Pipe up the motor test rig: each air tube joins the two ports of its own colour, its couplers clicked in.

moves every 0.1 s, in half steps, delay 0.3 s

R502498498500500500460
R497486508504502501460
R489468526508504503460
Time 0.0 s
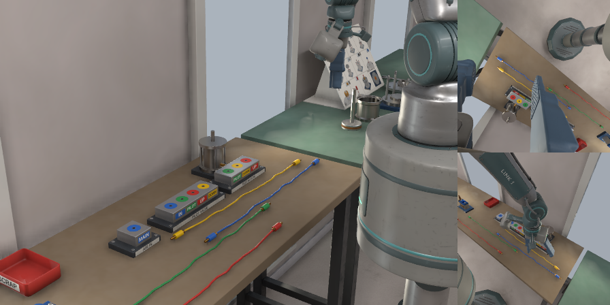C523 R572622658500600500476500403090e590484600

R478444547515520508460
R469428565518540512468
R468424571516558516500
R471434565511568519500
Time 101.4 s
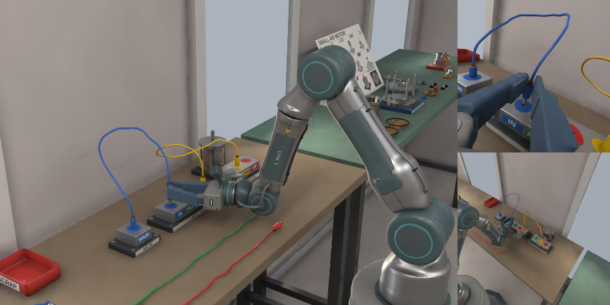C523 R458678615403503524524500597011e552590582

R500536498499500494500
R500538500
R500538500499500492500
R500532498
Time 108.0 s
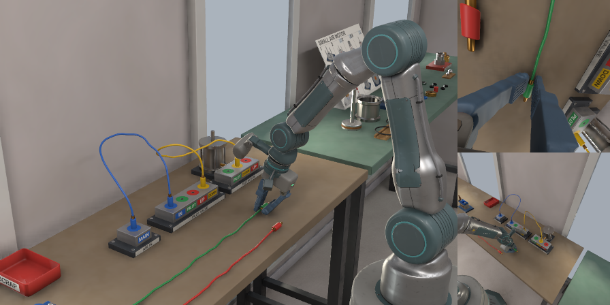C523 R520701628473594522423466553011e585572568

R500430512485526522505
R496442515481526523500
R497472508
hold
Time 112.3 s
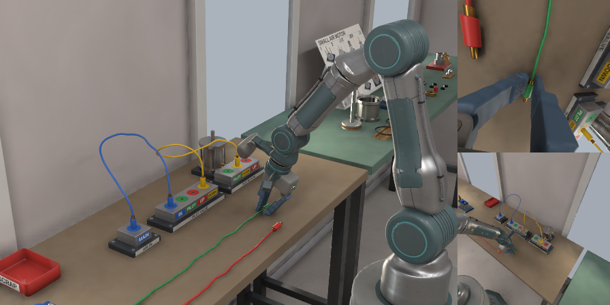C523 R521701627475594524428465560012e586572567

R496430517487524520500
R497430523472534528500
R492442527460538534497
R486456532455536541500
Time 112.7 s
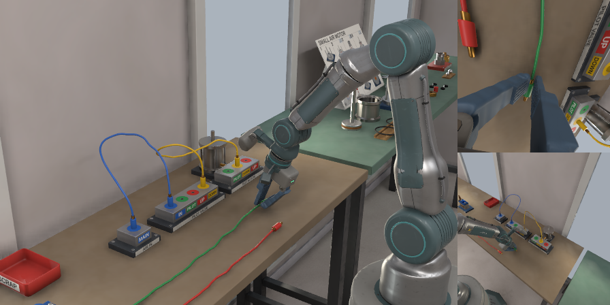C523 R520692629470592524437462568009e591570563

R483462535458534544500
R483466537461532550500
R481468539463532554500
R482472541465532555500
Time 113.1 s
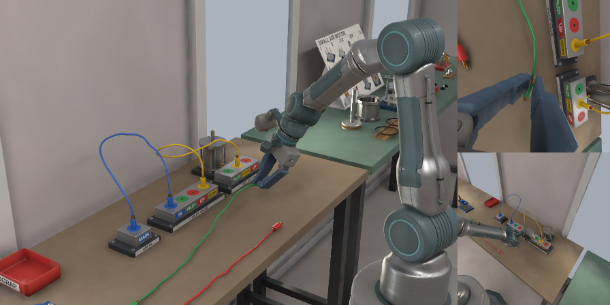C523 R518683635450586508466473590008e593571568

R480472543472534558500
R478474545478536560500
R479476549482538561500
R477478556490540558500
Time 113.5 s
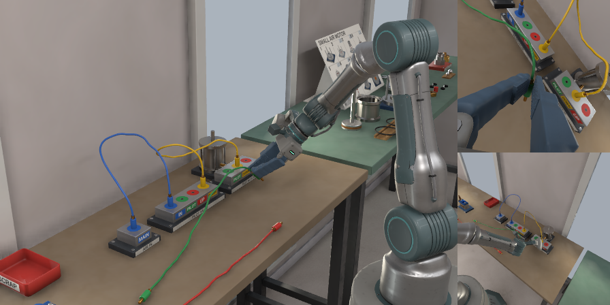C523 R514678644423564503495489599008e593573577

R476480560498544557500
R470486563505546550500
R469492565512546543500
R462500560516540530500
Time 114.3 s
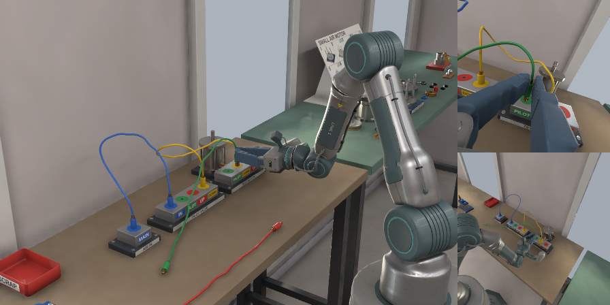C523 R501674668413507549549501587008e579585598

hold
hold
hold
R501508496502500500500
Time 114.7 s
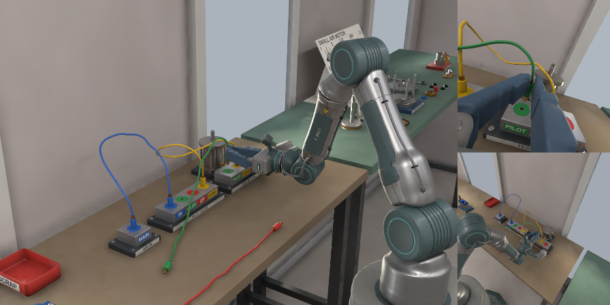C523 R498674670414503551551501586008e575588601

R501518496
R501524496
R501520496500500502500
R501518496
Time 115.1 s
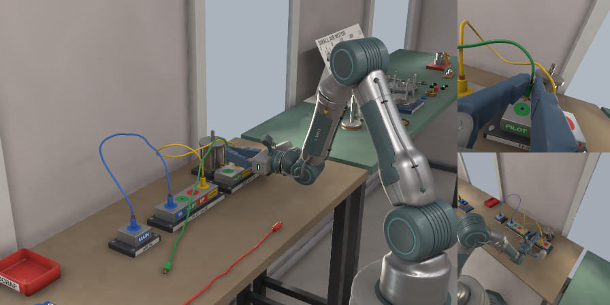C523 R498676670414503551551500586008e574589602

R502518498
R502516498
R500518498
hold
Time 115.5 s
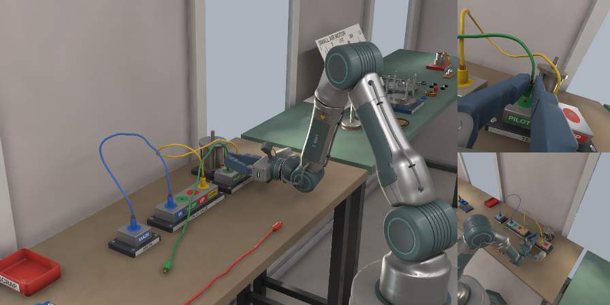C523 R498680670414501551551500586008e573592605

R500504498
hold
hold
R502498498500500500500
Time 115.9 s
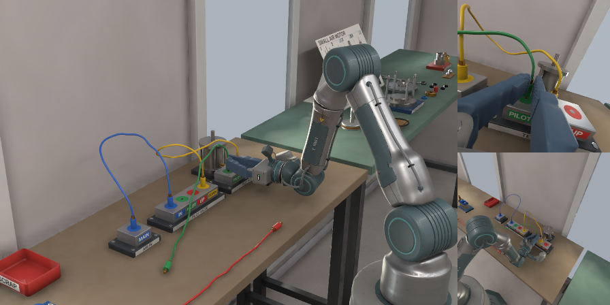C523 R498681670414501551551500586008e572593607

hold
hold
hold
R502496498
hold
hold
hold
R502496498500500500513
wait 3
R500496498
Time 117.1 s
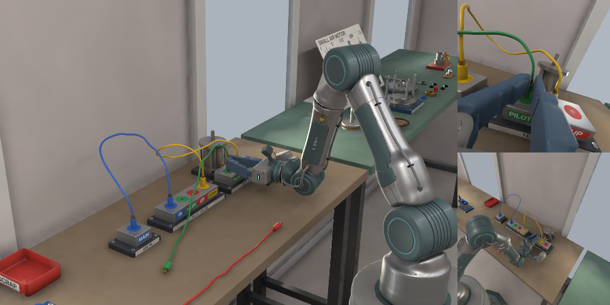C523 R498681670414501551551500586010e572593607

R494490503500500498500
R489482506499500496500
R487476506497500496500
R488476504497500496491
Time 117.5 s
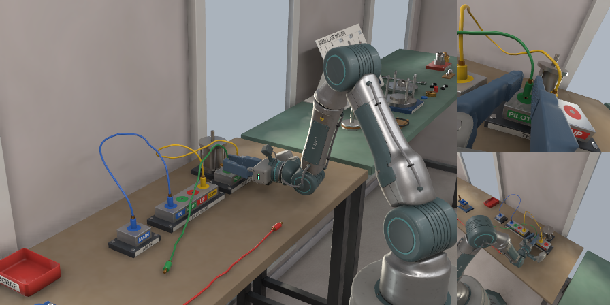C523 R497681670414502551551500586021e572593606

R490482497
R493492493
R497498492
hold
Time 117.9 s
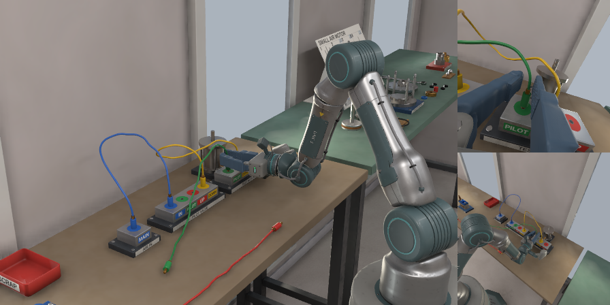C523 R495677672414505551551500586011e573590603

hold
R501496496500500500496
hold
R502500498
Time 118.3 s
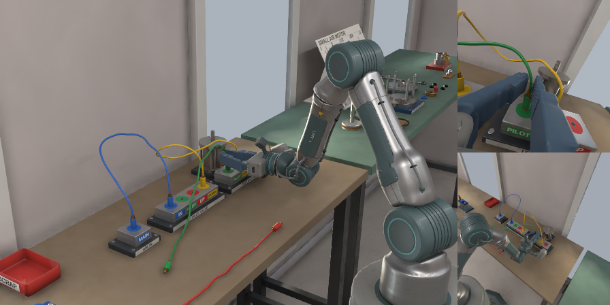C523 R494677671414505551551500586012e573590602

R502510498
R502524498497500496500
R502538498497500494500
R502546498495500493497
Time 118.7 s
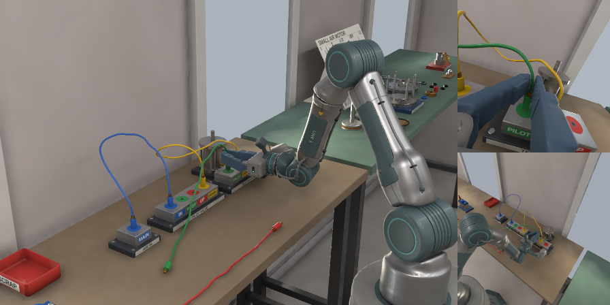C523 R494677671414504551551500586007e572590603

R501546496
R501536496
R501522496497500496500
R501508496500500500500
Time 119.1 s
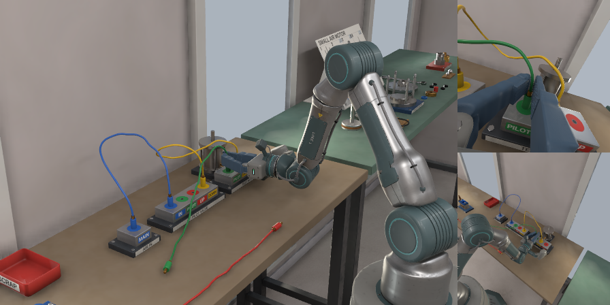C523 R494679671414505551551500586007e572591604

R501500496
R501496496502500500514
R502496500
R504496501
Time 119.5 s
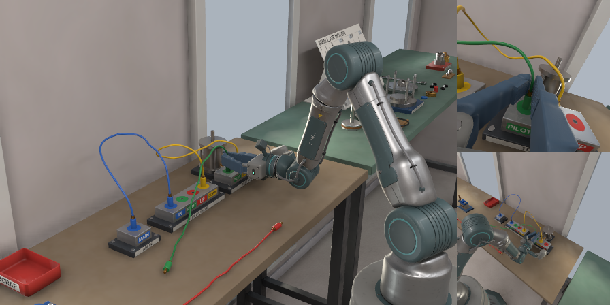C523 R494679671414505551551500586007e572591604

hold
hold
hold
R502496498
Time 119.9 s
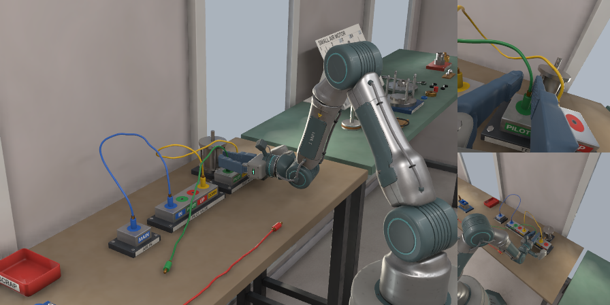C523 R495679672414505551551500586021e572591604

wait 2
R504496497
R517496494498500500500
R532494485498502498500
R546488467503498494500
R547480449512490488500
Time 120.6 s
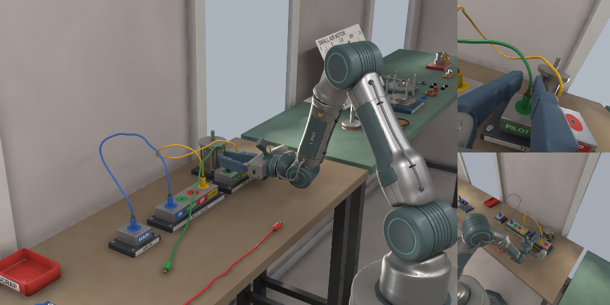C523 R496679671414505551551500586021e573590603

R532478439530474482500
R511480434545458477500
R493484432553450476500
R486486431556448480511
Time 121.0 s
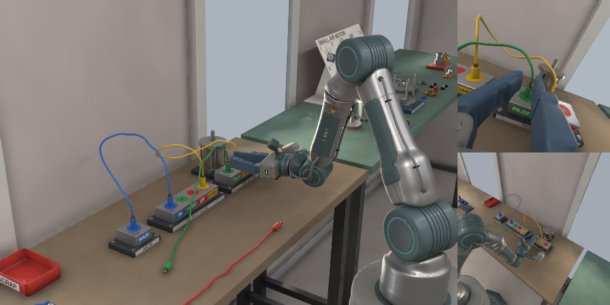C523 R504676663411507545544488589021e580585599

R480488430556446484500
R480492430557446486500
R478494430555444490500
R478494428555444492500
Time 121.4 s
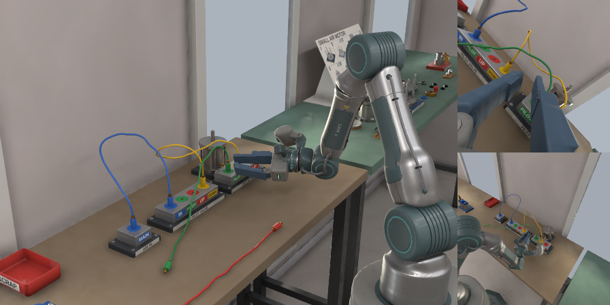C523 R501674649402510515508450586030e584584599

R476496431554444494500
R476496429554444498500
R478500430553442501500
R478500432551440501500
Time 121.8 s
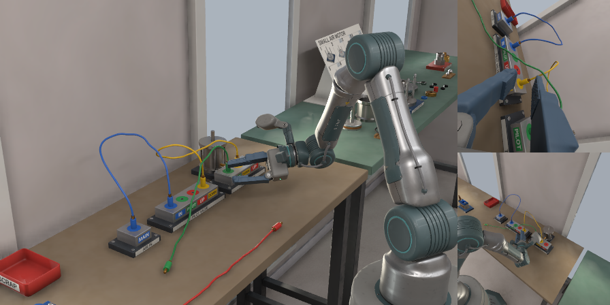C523 R497673636403517482476422558032e583584599

R479500434551440503500
R478502432549440505500
R480502432547440506500
R479504434547440506500
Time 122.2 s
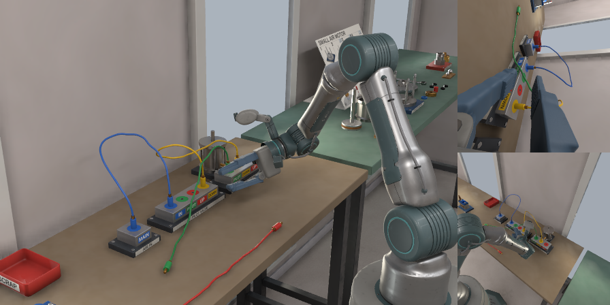C523 R492673623417528452462408513032e578585598

R479504436546440508500
R479504436544438510500
R479504438542436510500
R479504438542436508500
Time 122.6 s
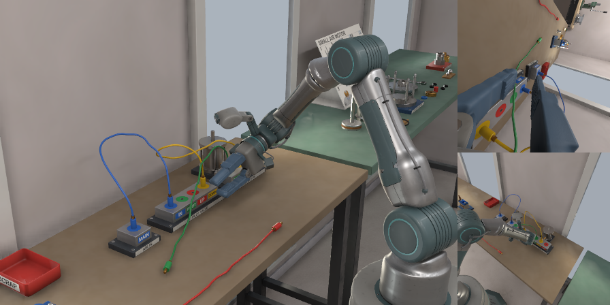C523 R487675610440545434470411467032e571586594

R479506438540436509500
R479506438538434511500
R480508440536432511500
R478508441536432509500
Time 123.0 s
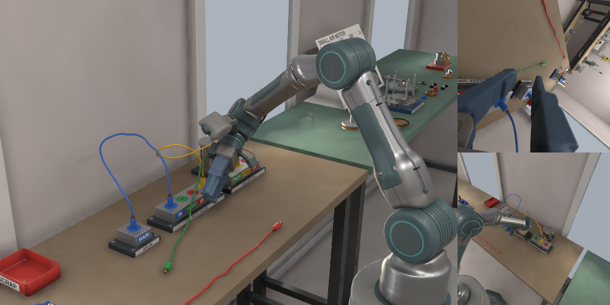C523 R483676597468562429499424435032e563586589

R475508439533432507500
R475508439533432507500
R476510441531432508500
R476512441531430508500
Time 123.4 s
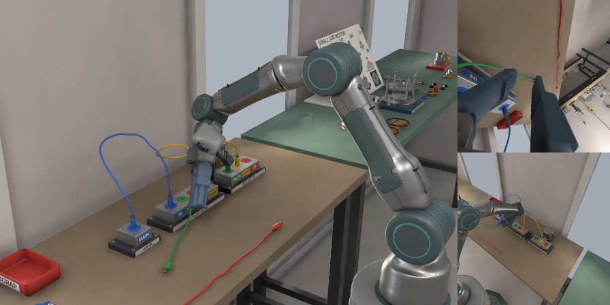C523 R478678586496578438538444427032e554588581

R473514439529430506500
R471514439529430504500
R469516440529430502500
R469520440528430500500
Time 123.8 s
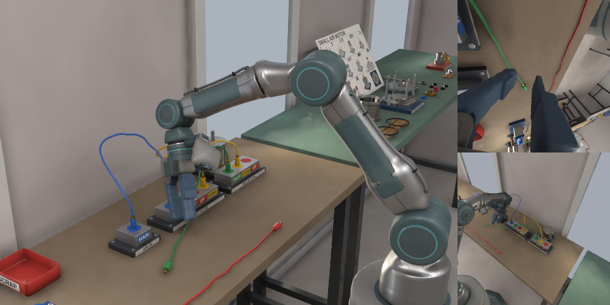C523 R473681574517590460573461444032e546590570

R472528443522442497500
R477536453516456496500
R486538474507476495500
R496530488503492495500
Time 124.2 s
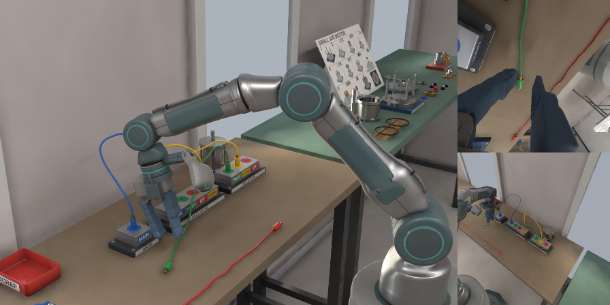C523 R466686562530595489592469478032e537595558

R502516500
hold
hold
hold
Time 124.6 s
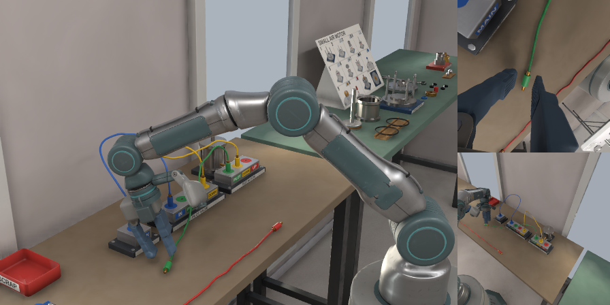C523 R464692558534594496593466487032e532600555

hold
hold
R505498503
hold
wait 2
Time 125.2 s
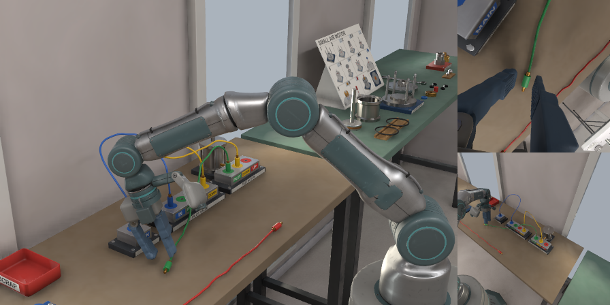C523 R465692558533594496593466486032e532599555

R502510500500500500489
R502522502
R504526501498502500500
R506520501498502500500
R510518501
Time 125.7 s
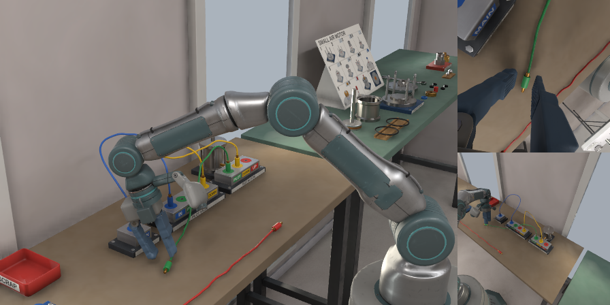C523 R465694559534594496593466486030e532600555

R510518499
R506516499
R504512499500500500496
hold
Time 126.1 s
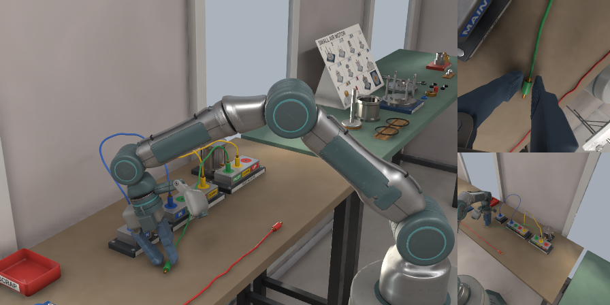C523 R466699559534594494593466486021e531601555

R504510499500500498494
R506508499500500498500
hold
R504502499500500500496
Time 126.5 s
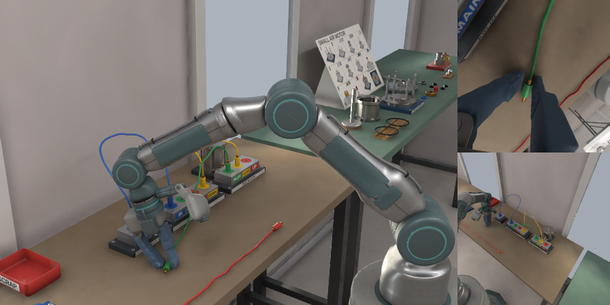C523 R466700559533594495593466486014e531601555

R504502499500500498497
R504502499500500498494
hold
hold
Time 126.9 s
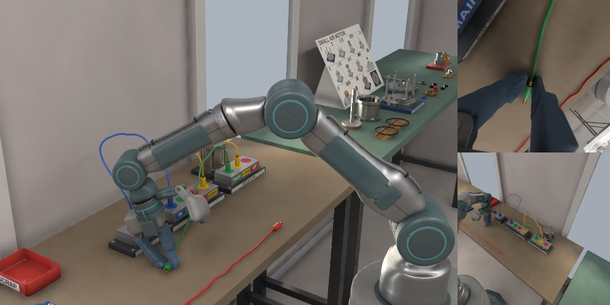C523 R466701559533594495593466486013e531601555

hold
hold
hold
hold
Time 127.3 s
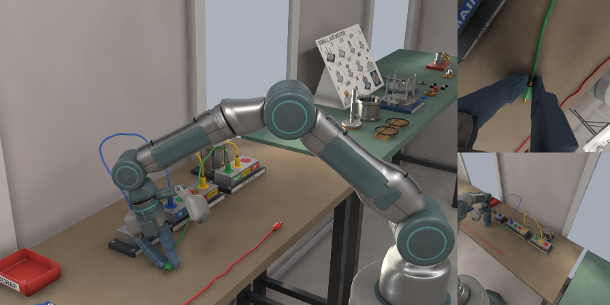C523 R466701559534594495593466486012e531601555

hold
R504486499501500504500
R505466503505498507500
R506446515521494509500
R508438527542488508500
R510444539559482506500
R511450547569480504500
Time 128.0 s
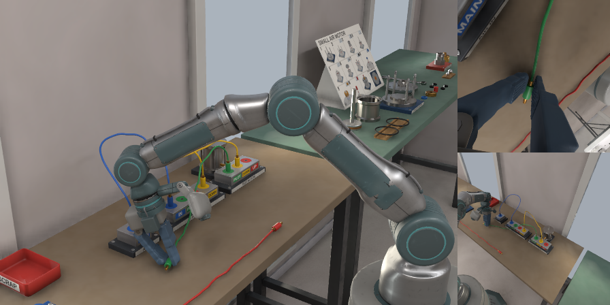C523 R467695560530595500594470486012e534597554

R512458555573478504500
R512458559574474506500
R513462561574472506500
R513462563572468506500
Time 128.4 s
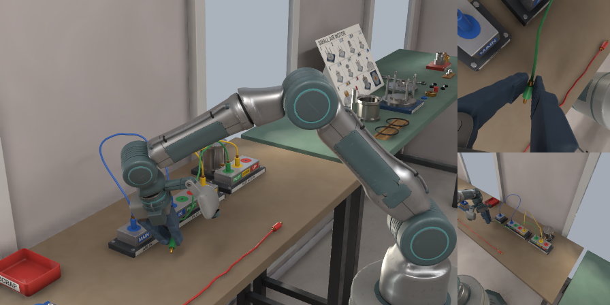C523 R468686569523587544597480487012e540592545

R511468565569464504500
R511468565567460505500
R509474553551466505500
hold
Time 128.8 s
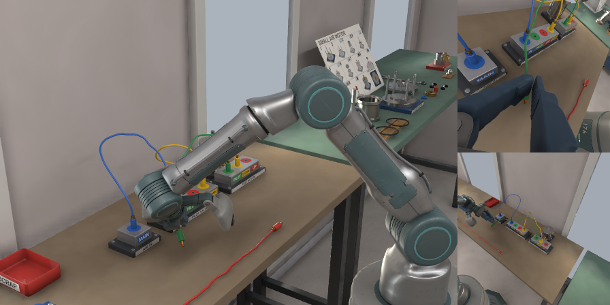C523 R471679581506556583599488501004e544589540

hold
R500498500502500500500
hold
hold
